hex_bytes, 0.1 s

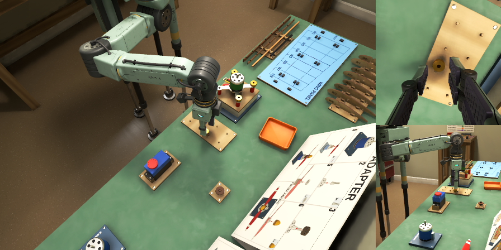R 2 733 449, 0 100 0, 35 0 94, 32. Camera 1648, -7 85 53, 100 8 0

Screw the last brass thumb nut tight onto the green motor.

7FD7F68557FD7E57FBBAC
